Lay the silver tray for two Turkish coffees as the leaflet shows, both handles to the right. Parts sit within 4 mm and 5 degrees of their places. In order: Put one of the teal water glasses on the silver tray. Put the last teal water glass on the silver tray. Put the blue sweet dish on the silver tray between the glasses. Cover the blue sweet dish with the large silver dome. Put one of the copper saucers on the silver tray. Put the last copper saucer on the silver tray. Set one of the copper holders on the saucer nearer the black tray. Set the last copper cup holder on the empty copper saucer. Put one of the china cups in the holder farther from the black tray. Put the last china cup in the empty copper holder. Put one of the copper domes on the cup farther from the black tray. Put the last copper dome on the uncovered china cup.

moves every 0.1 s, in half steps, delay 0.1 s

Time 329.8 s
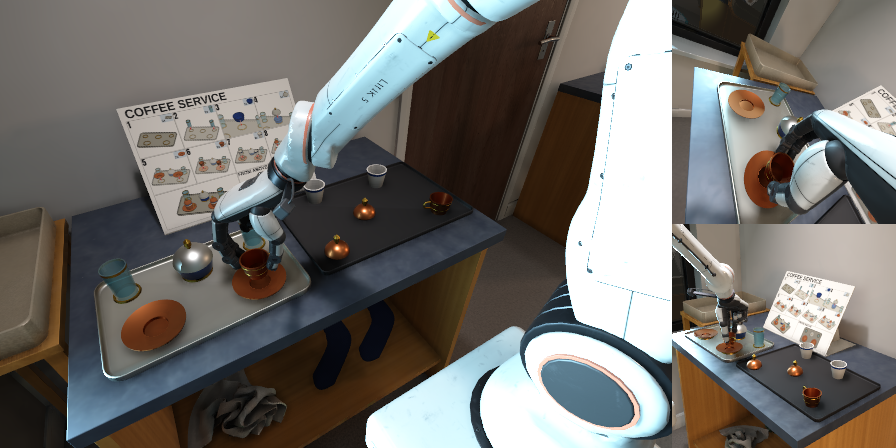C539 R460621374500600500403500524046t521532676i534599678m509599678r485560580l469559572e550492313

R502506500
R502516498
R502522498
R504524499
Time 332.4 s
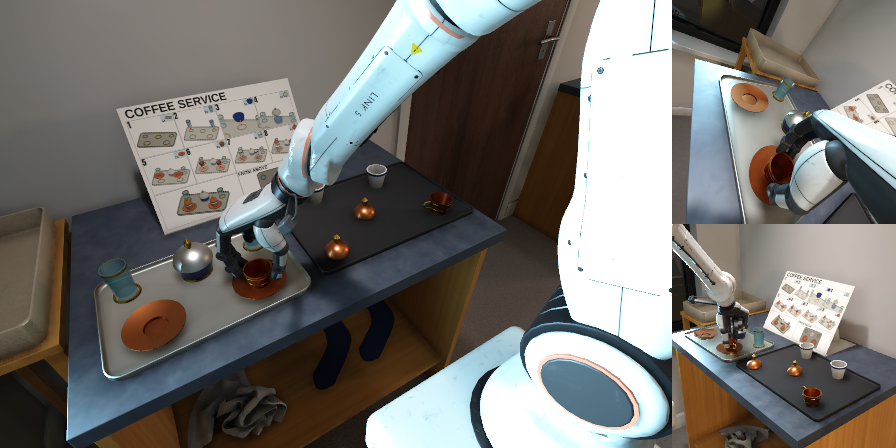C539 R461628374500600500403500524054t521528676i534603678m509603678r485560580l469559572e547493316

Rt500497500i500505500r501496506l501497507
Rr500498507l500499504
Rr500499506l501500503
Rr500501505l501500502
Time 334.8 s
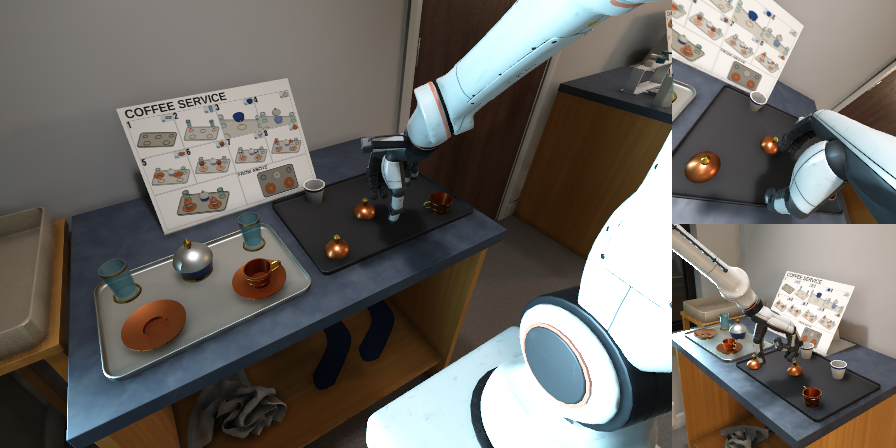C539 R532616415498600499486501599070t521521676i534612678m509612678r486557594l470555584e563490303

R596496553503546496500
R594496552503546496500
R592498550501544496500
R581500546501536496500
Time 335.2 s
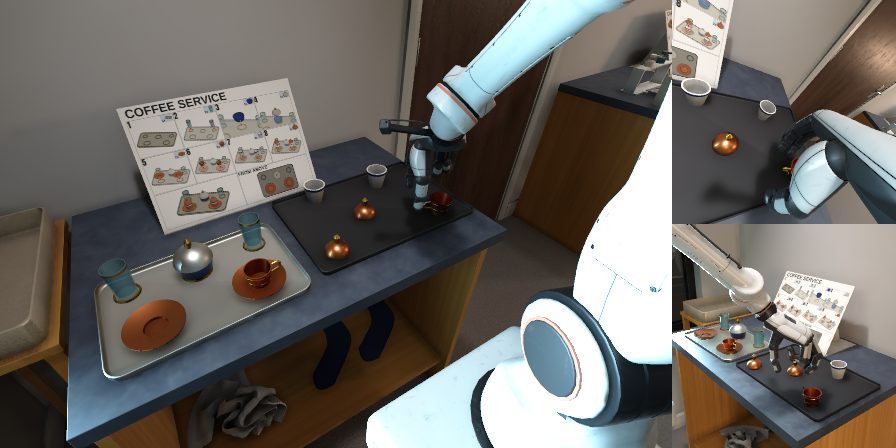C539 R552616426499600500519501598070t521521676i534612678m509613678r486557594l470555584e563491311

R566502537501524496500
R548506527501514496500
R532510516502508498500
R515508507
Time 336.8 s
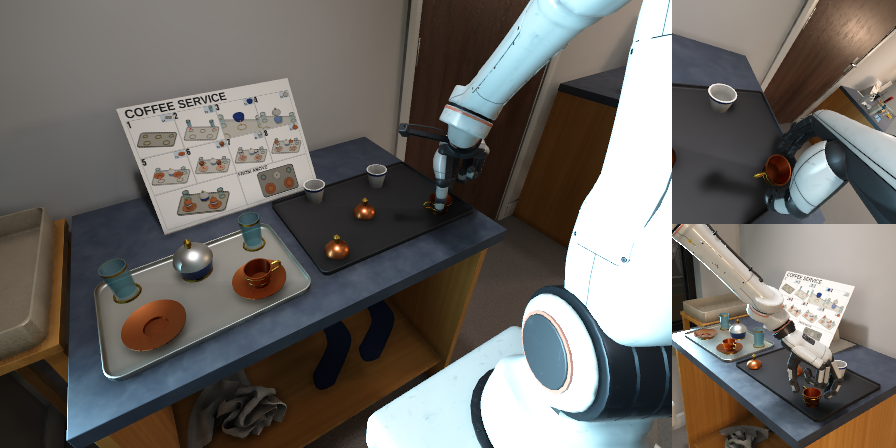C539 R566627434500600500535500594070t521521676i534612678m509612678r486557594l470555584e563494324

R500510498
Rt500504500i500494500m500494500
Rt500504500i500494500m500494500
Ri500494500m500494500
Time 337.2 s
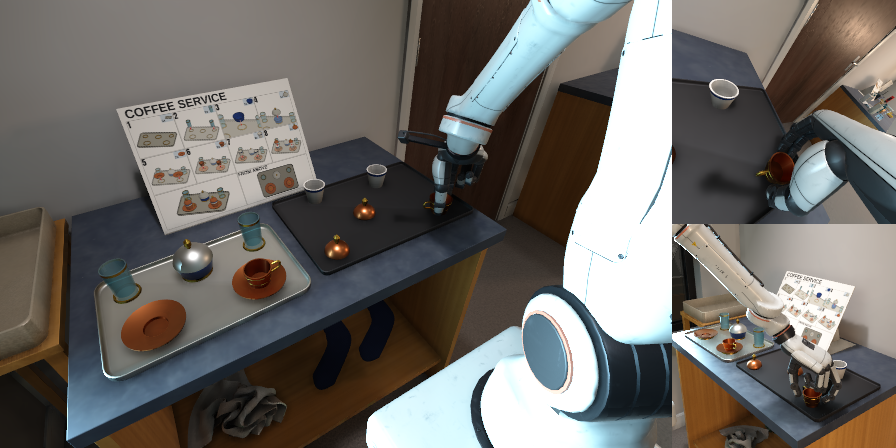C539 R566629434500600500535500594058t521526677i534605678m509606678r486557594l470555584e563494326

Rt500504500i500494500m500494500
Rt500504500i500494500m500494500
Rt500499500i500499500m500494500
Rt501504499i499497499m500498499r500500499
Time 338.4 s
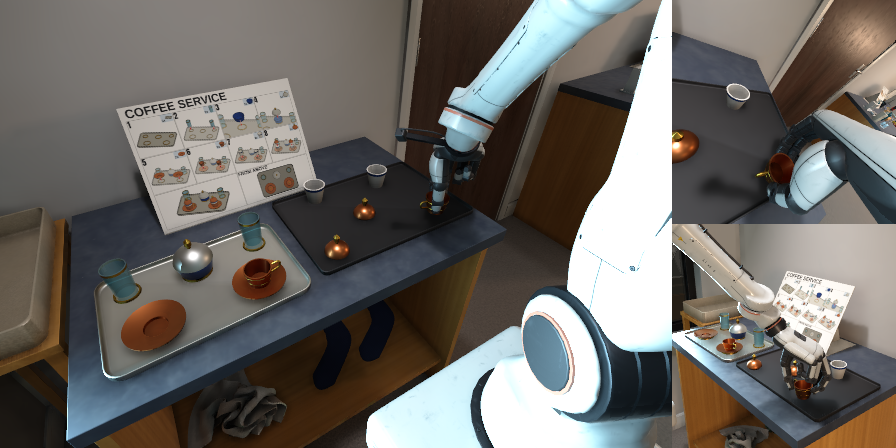C539 R560624427500600500526500597046t521530676i534598678m509598678r486557586l470557577e563492316

R470498464498474502500i499492499r499501496l500501497
R470498466498474502500
R471498468500476502500
R475500473500480502500t500515497r500502498l500501498
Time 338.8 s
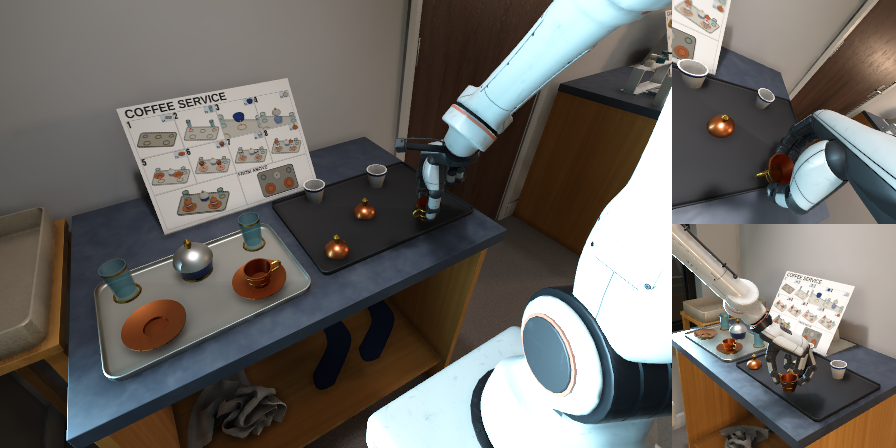C539 R553622417501600500504500600046t521530676i534598678m509598678r486558581l469559574e564490305

R480502478500482500500
R477502479500482500500
R478500478498484502500r499502499
R478498478498484502500
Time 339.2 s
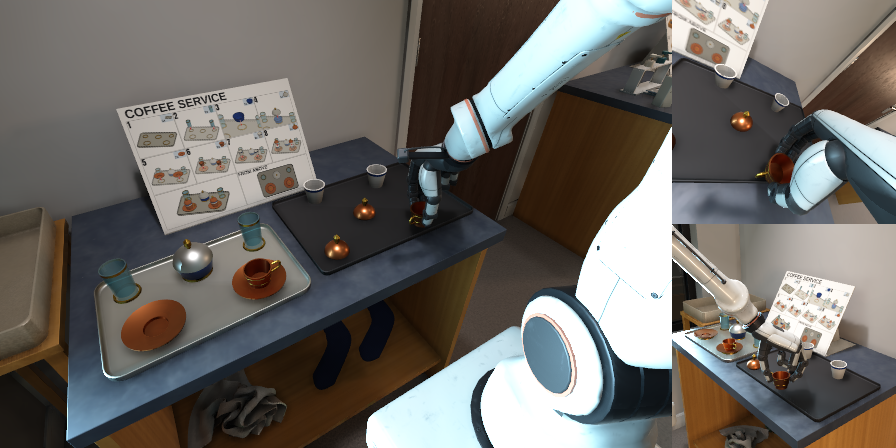C539 R548622412501600500490500600046t521531676i534598678m509598678r486560579l469560572e564490302

R478498478500482502500
R474498475500478502500
R471496472500476500500
R469496472500476500500
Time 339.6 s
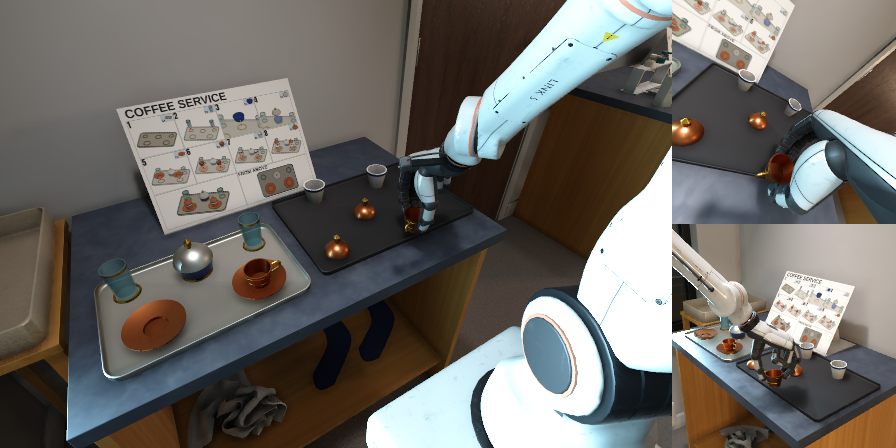C539 R543622407501600500476500597046t521531676i534598678m509598678r485561579l469560572e564490298

R469496470498476502500
R460496464498468502500
R446496451500456502500
R432496440500446502500
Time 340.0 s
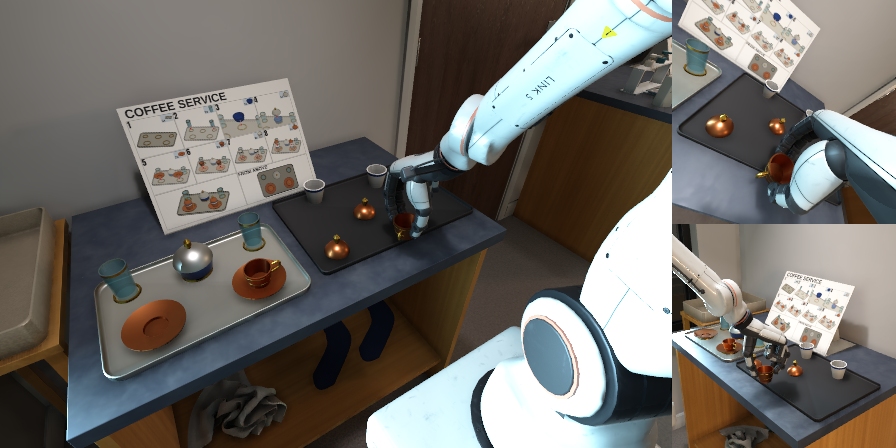C539 R536621401501600500459500591046t521531676i534598678m509598678r485561579l469560572e564490295

R426496437498444502500
R426496441498444502500
R425496443498444502500
R425496445497444504500
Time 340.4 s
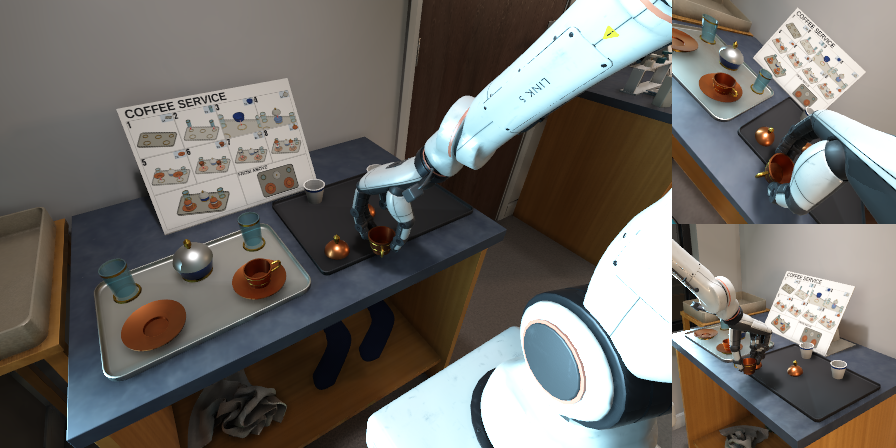C539 R519621387501600501423500564046t521531676i534598678m509598678r485561579l469560572e565490293

R423496445497444504500
R422496449498444502500
R420498450498442502500
R419498454495444503500
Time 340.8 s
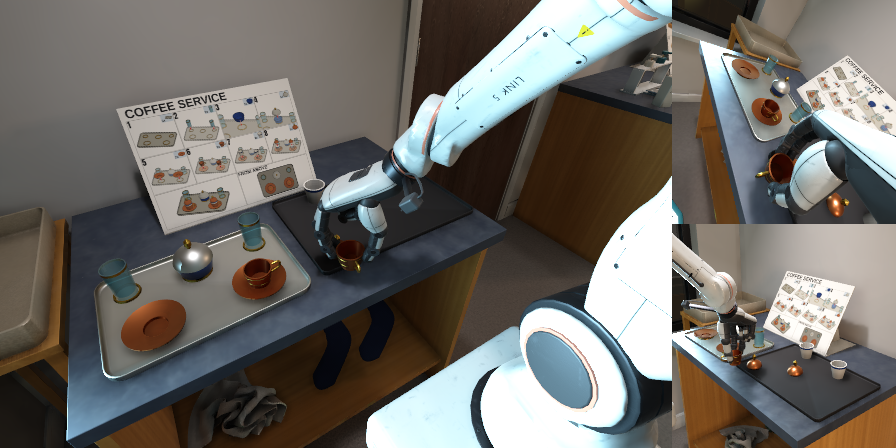C539 R504620377501600502405501531046t521531676i534598678m509598678r485561579l469560572e565490296

R417496454495444503500
R417496456498444502500
R416496458498446502500
R416496462498446502500
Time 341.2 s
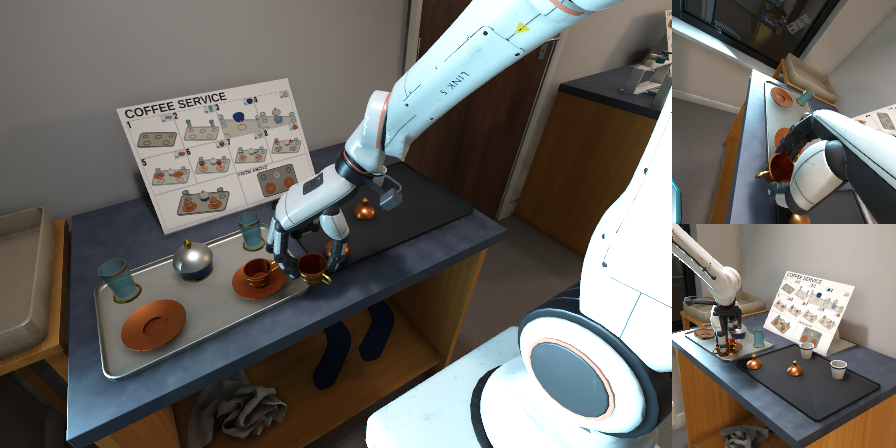C539 R486620367501600501401501490046t521531676i534598678m509598678r485561579l469560572e559490306

R417498464498444502500
R413498465498444502500
R413498467498444502500
R414496472498446502500
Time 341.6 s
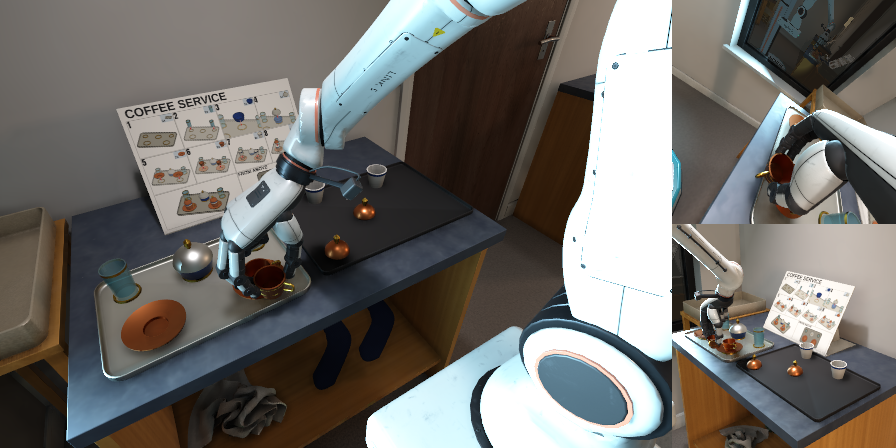C539 R465619358501600501416501446046t521531676i534598678m509598678r485561579l469560572e544495319

R411496473498444502500
R413496476498446502500
R413498476498446502500
R411498477498446502500
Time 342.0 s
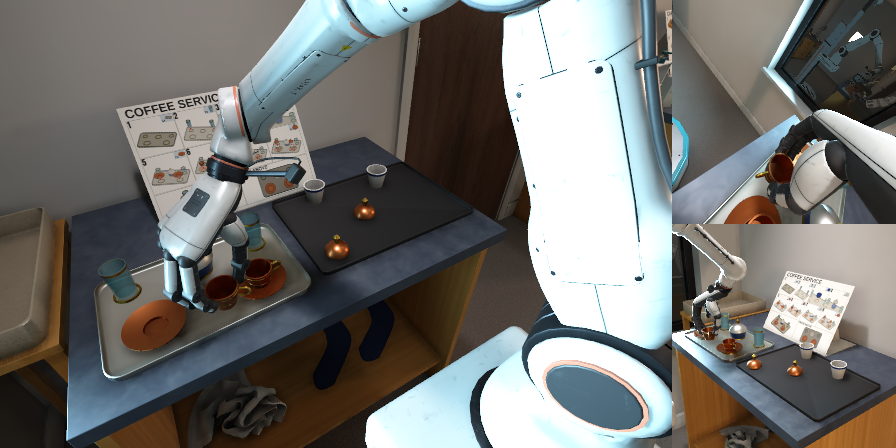C539 R445618352500600501446501416046t521531676i534598678m509598678r485561579l469560572e527504327

R408500479498448500500
R414502482500456500500
R425504486500468502500
R443506491500482502500
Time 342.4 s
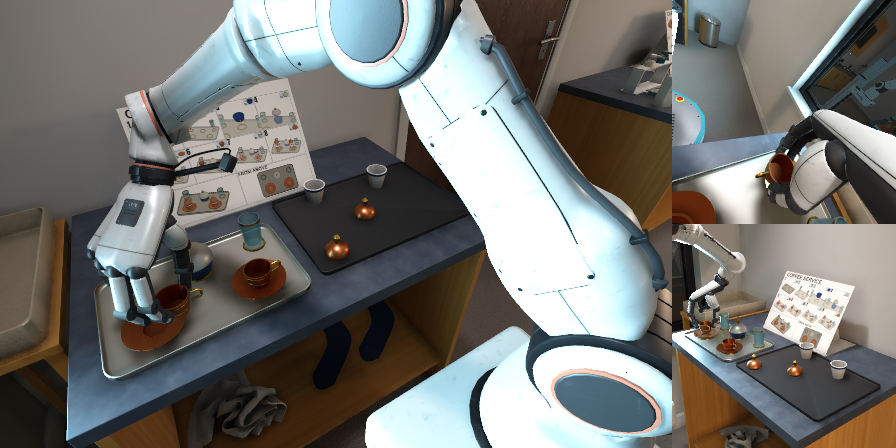C539 R426619347501600500479500402046t521531676i534598678m509598678r485561579l469560572e508518331

R462510495500492502500
R480508496
R494502497
R502496498502500502500
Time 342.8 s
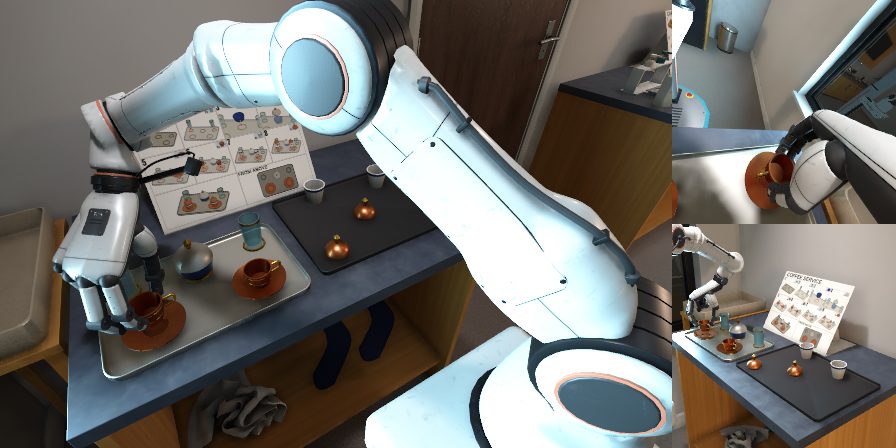C539 R418621346501600500486500401046t521531676i534598678m509598678r485561579l469560572e504524332

hold
R502498500
R502502500
R504510503
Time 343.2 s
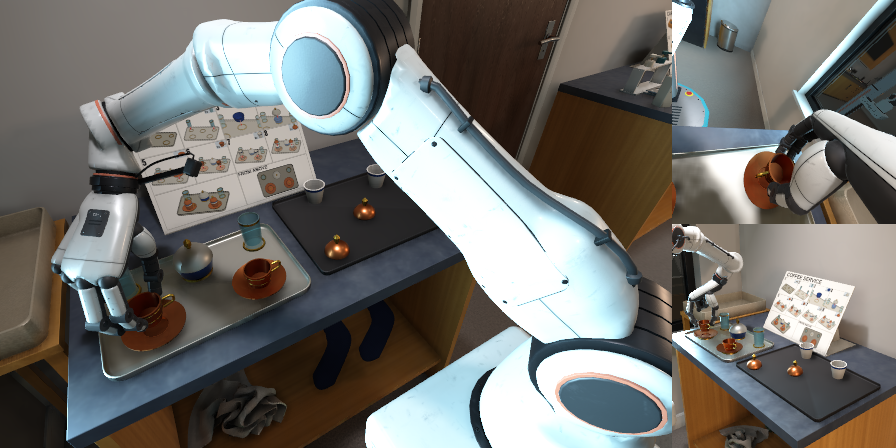C539 R418621346500600500486500401046t521531676i534598678m509598678r485561579l469560572e504523332

R504518503
R504522501
R502520498
R502516498
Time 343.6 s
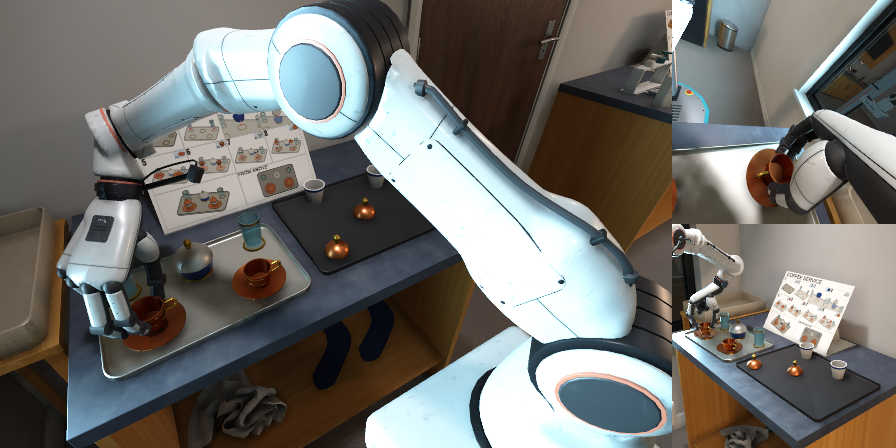C539 R419625347500600500486500401046t521531676i534598678m509598678r485561579l469560572e503524333

R502510500
R502504500
R502500500
hold
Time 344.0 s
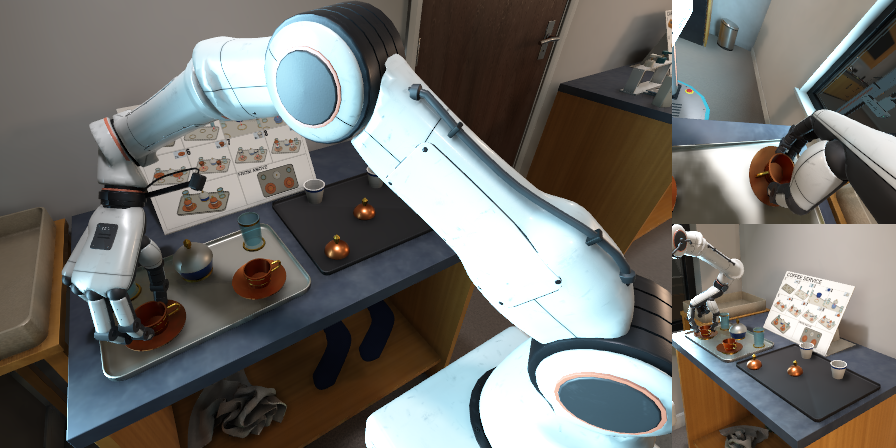C539 R418628347500600500486500401046t521531676i534598678m509598678r485561579l469560572e502525333

hold
Rt501507499i500496499m500497499
Rt500499500i500499500m500499500
Ri500501500m500501500
Rt500499500i500502500m500502500
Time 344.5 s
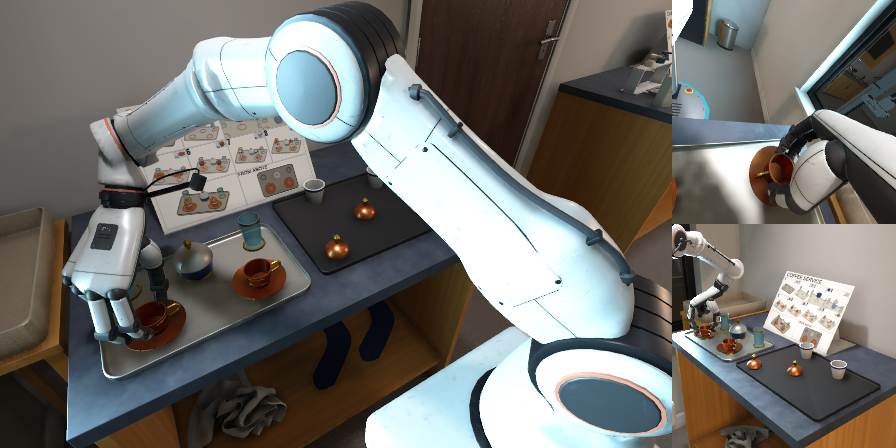C539 R418628347500600500486500401047t521529676i534598678m509598678r485561579l469560572e502525333

Rt500499500i500503500m500503500
Rt500498500i500503500m500503500
Rt500492500i500510500m500509500r500498505l501498505
Rt500494500l500498504
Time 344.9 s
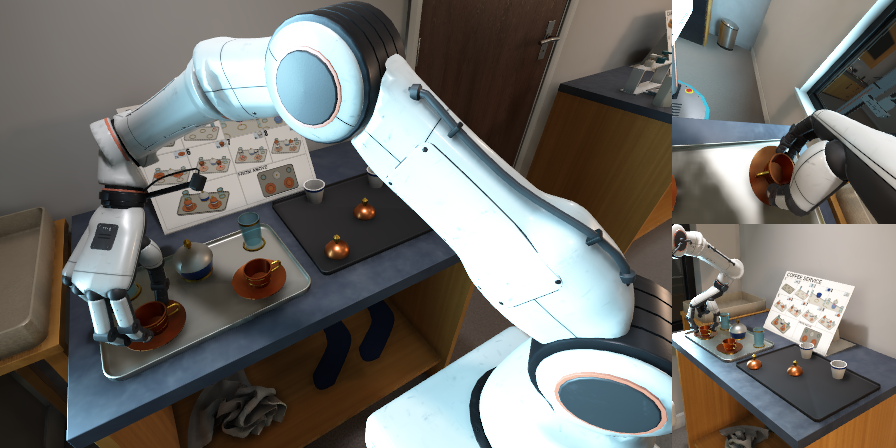C539 R418628347500600500486500401057t521525676i534604678m509604678r485560580l469559573e502525333

Rt500498500i499506500r500498510l501497508
Rr500498507l500500505
R502488498r500500505l500501504
R502472498r500500503l501500502
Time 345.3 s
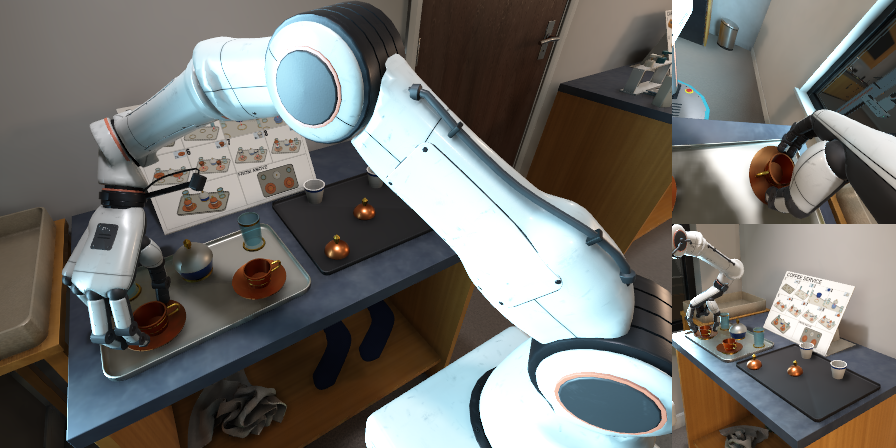C539 R418627347500600500486500401065t521523676i533610678m509609678r486558590l469558581e502525333

R512454512500506500500r500500503l501500502
R528442536500514500500l501499502
R544446561498528500500r500499502
R555460577498542500500l500499501
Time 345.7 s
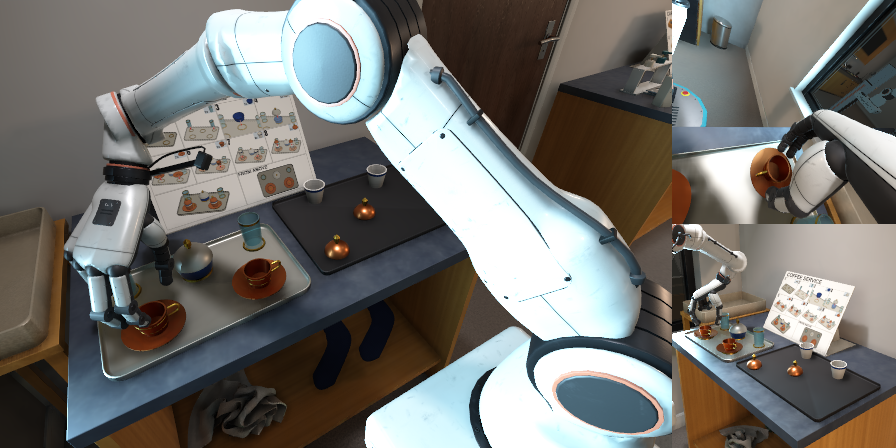C539 R423617354500600500475500403065t521523676i533610678m509609678r486558593l469557583e509519334

R561474587500550500500t501498500i500502500m500502500l500499501
R563482589500552500500l501499501
R561488587500552500500t500498500
R563492587502550500500t500499500
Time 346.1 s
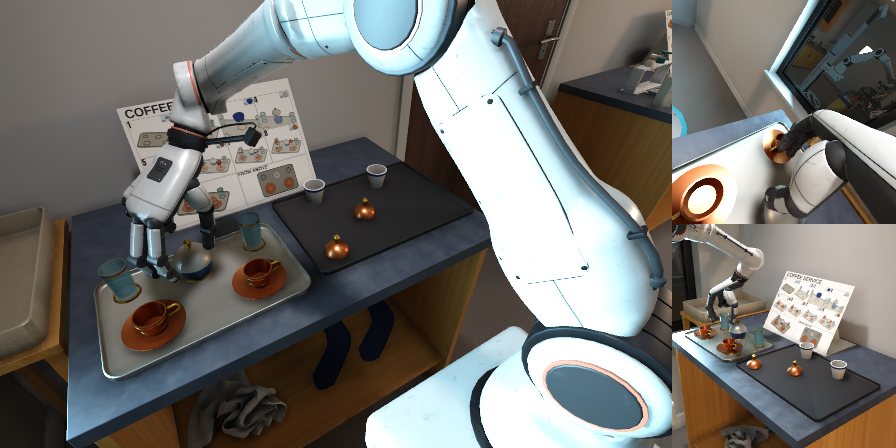C539 R436613373500600499440499420068t521522676i533611678m509611678r486557594l470556584e522511337

R563492589502550500500
R563492589502552500500
R563494589502552498500
R563494589502552498500
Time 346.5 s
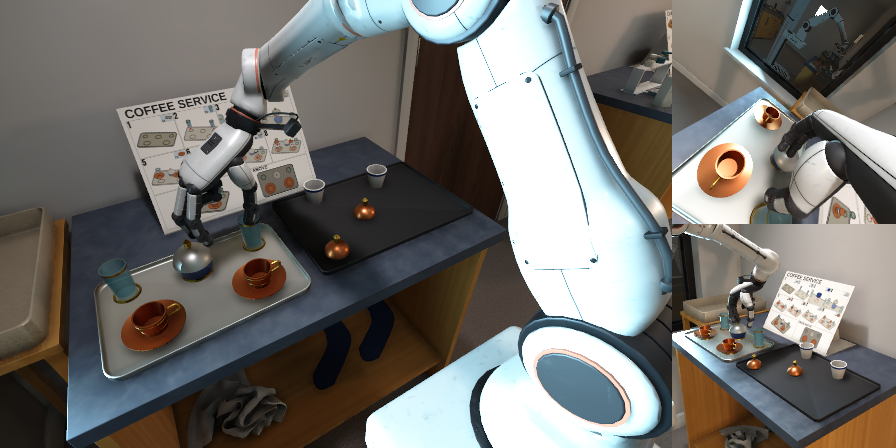C539 R447612390500600499416499445069t521521676i533611678m509611678r486557594l470556584e531507339

R563494589502550500500
R563492589502550500500
R563492589504552499500
R561492589504552499500
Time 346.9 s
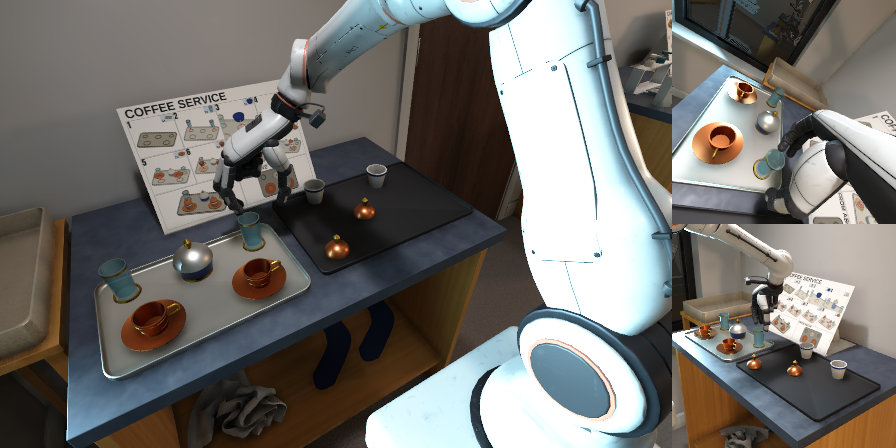C539 R462610413500600499401500486069t521521676i533611678m509611678r486557594l470556584e541504340

R561494589504552499500
R560494591502552500500
R561496589502552500500
R561500589504550499500
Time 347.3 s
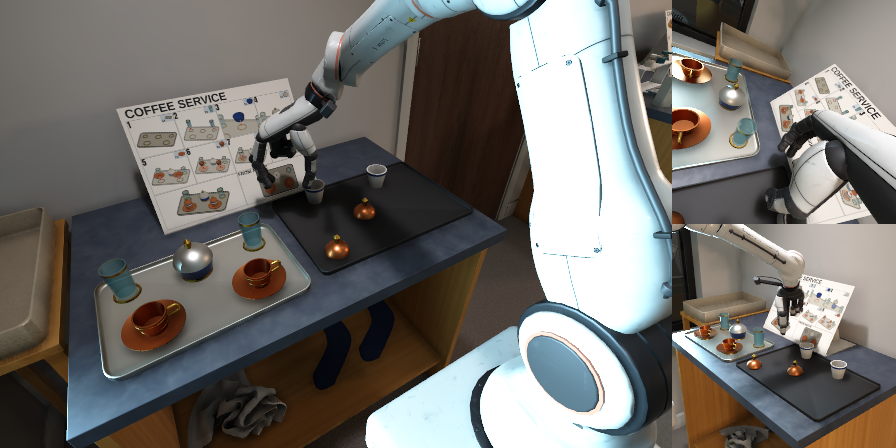C539 R474610430499600498402500521069t521521676i533611678m509611678r486557594l470556584e545504342

R554508579504544499500
R545518565504534499500
R530524546504520499500
R516524525502510498500
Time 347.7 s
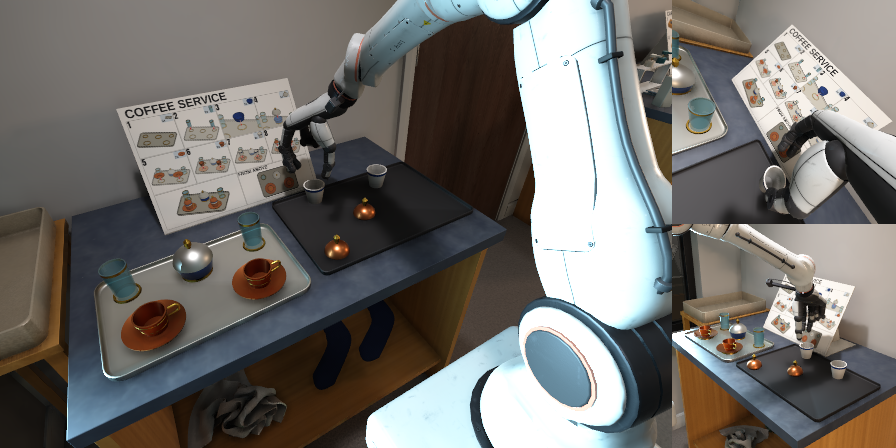C539 R485613447499600499413500550069t521521676i533611678m509611678r486557594l470556584e548506346

R504518509
R500508500
hold
hold
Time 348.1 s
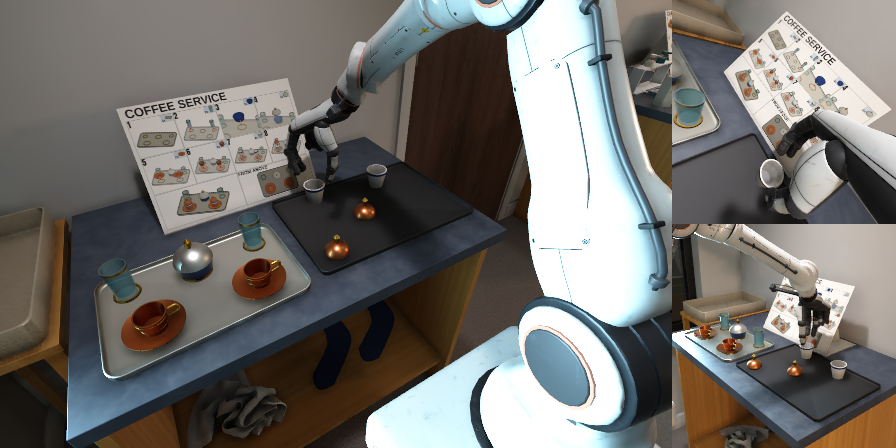C539 R486616448500600499414500551069t521521676i533611678m509611678r486557594l470556584e548507348

hold
hold
R500510500
R502522500
R502532500
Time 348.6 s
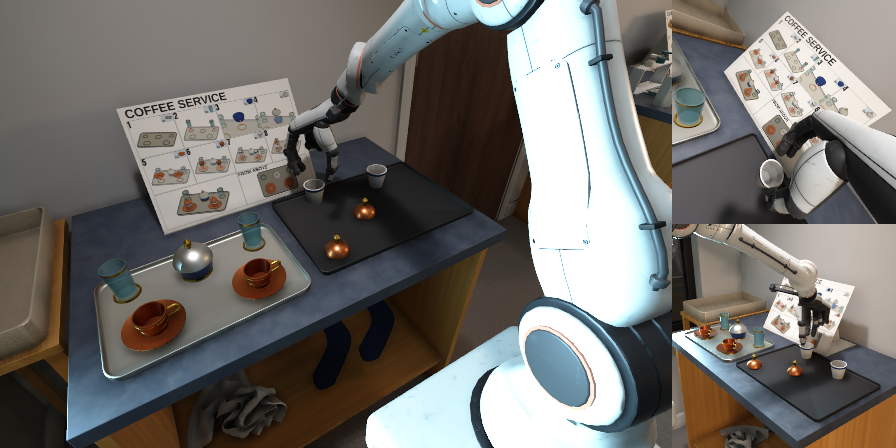C539 R486617448500600500414500551069t521521676i533611678m509611678r486557594l470556584e547507348

R502530498
R500526498
R500520498t500503500i500497500m500497500
R500512498t500505500i500494500m500495500
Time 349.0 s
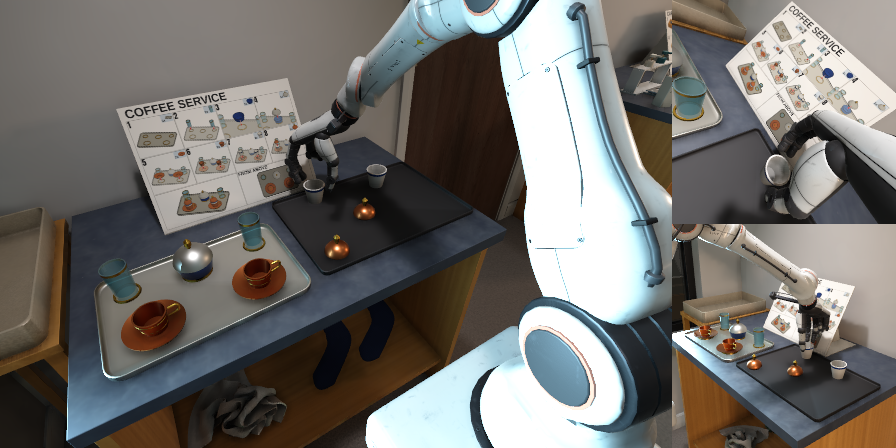C539 R486624449500600499414500551068t521521676i533611678m509611678r486557594l470556584e546510351

R500508498t500505500m500495500
Rt500504500i500494500m500495500
R502500498t500504500i500494500m500495500
Ri500494500m500495500
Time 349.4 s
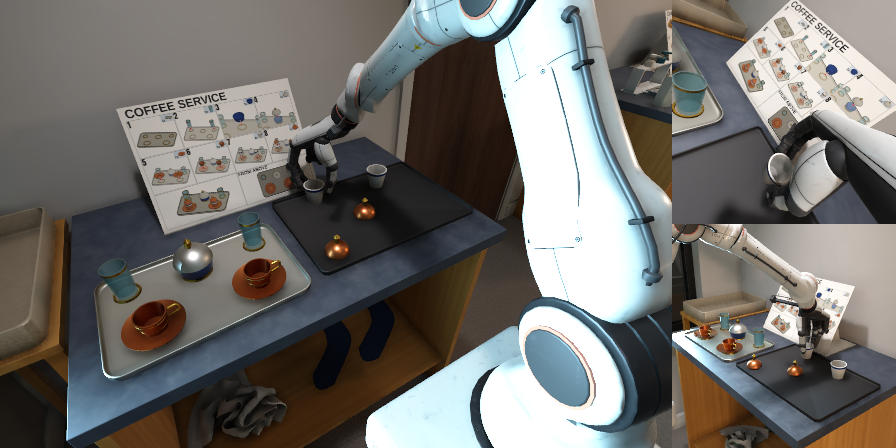C539 R486626448500600500414500551056t522527677i533604678m509605678r486557594l470556584e546510351

Rt500504500i500494500m500495500
Rt500504500i500498500m500495500
Rt500499500m500495500
Rt500503499i500496499m500499499
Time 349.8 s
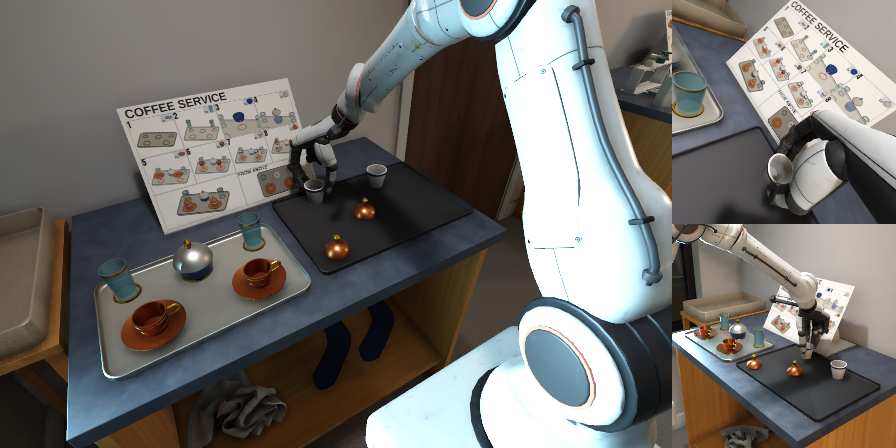C539 R486626448500600500414500551050t522528677i533600679m509599679r486557594l470556584e546510351

Rt500510498i500493498m500497498r500501497l500500498
R500496498t501517497i499492498m500495498r500500496l501500496
R501480496m500494498r500500496l501501496
R500462488502502500500i499492498r500500496l501501496
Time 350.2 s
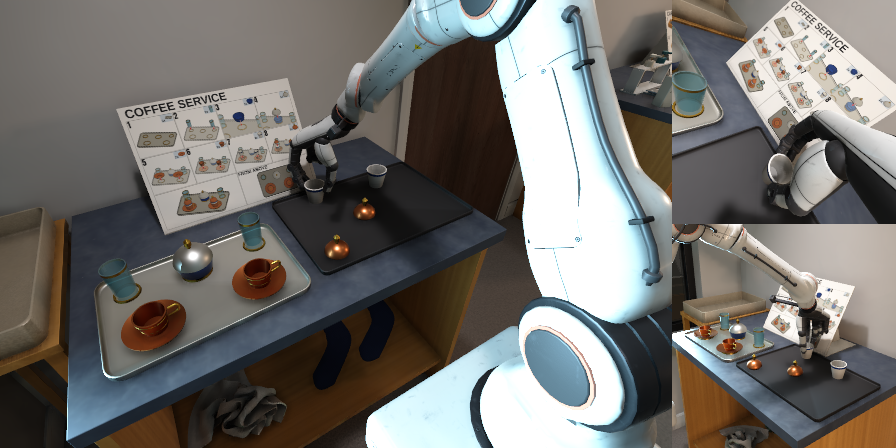C539 R486625448500600500414500551047t521530676i534598678m509599678r486557590l470556581e546509350

R497448461502506500500m500494498r500500496l501501497
R492442431500508500500t502515498r500501496l500501497
R489452408500512500500i499492499r500501496l500501497
R485468397498514498500
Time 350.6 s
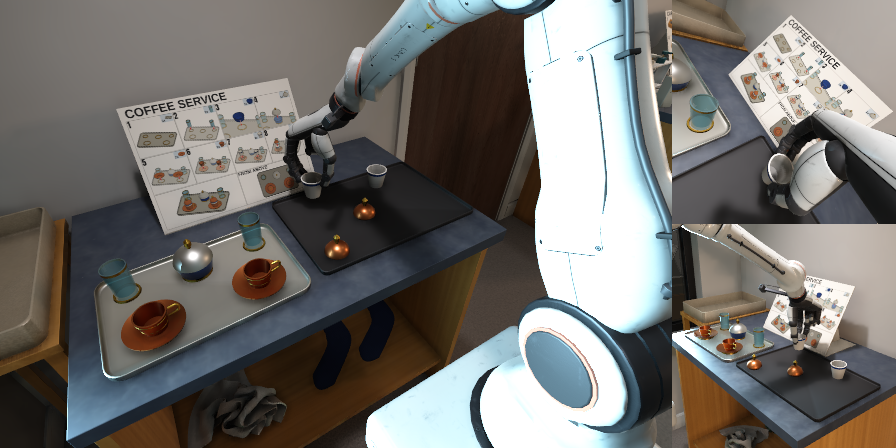C539 R485615438499600501417499555047t521530676i534598678m509598677r486557586l470557577e548503341

R477482392498516498500r500501496l500501497
R472486391498516500500
R467490392498514500500
R464494398498514500500r499502498l500501498
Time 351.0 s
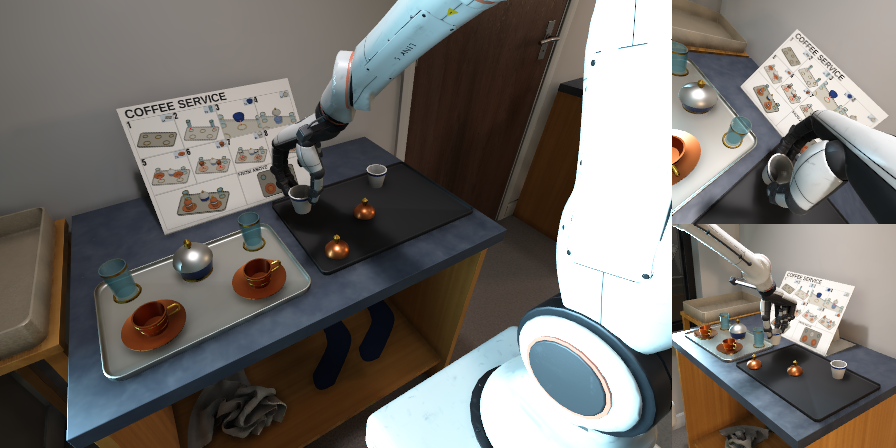C539 R479611415500600501424499565047t521530677i534598678m509599677r486558582l469559574e551494322

R464496410498512500500
R467496427498510500500
R465494435498510500500r500502499
R463496438498510502500
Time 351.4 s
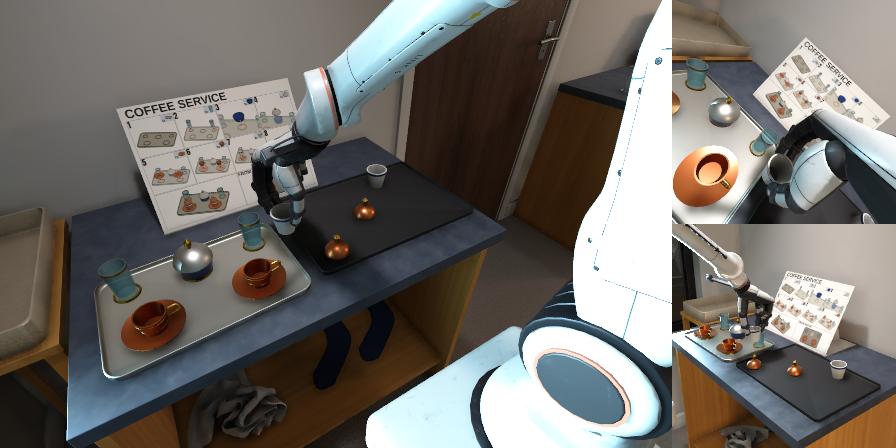C539 R471610395500600501431500573047t522530677i534598678m509599677r486560580l469559572e555491308

R462496440498510502500
R462496440498510500500
R457496437498510500500
R449496434500512500500
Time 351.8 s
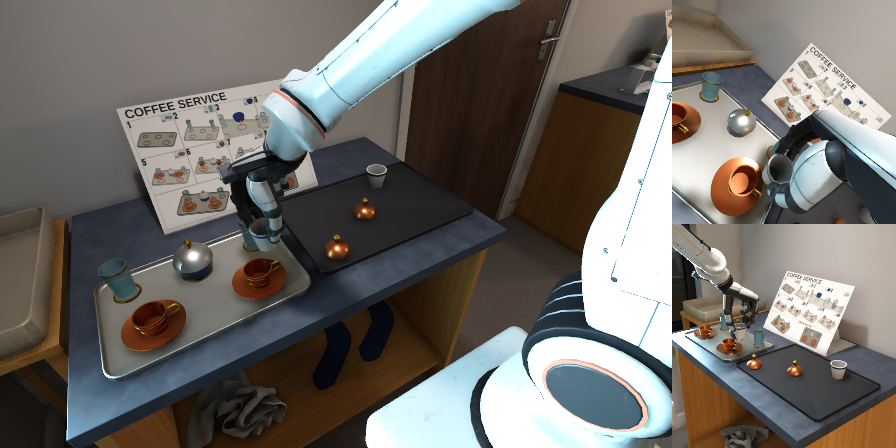C539 R464610384500600500436500577047t522530677i534598678m509599677r486561579l469559572e556490305

R440496430500514500500
R430496428498514502500
R422498426498514502500
R418496430498516500500
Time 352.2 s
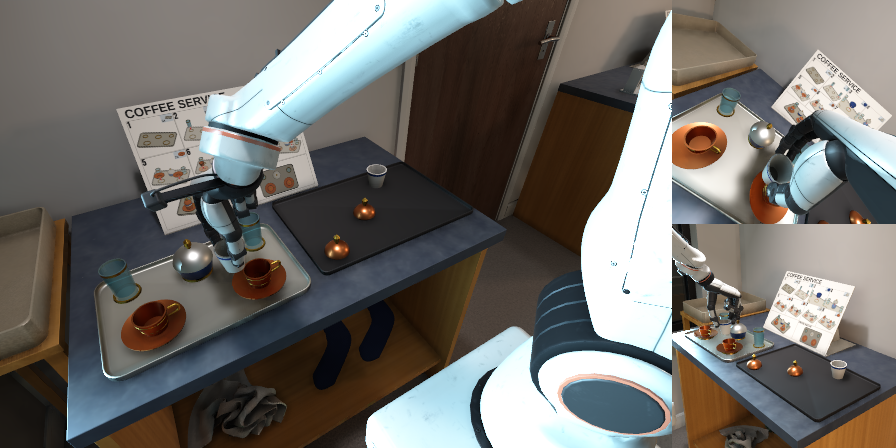C539 R447609367500600501446500584047t522530677i534598678m509599677r486561579l469559572e550491304

R415496433498516500500
R414498439500514502500
R417500444500512502500
R425502453498510502500
